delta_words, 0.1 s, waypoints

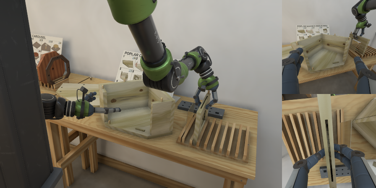R 309 503 981, -2 100 1, -90 -2 43, 14, tips 0 -14 145, 12 16 146, -12 16 146. L -141 447 876, 62 17 76, 76 9 -64, 126, tips 0 75 145, 12 -74 147, -12 -74 147. Base. Camera 654, 1 42 91, 100 -2 0

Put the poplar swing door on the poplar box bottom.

R up 17 tipaway 0 close 13t500515493i500488495m500488496 L right 0 tipnear 1 B500500500
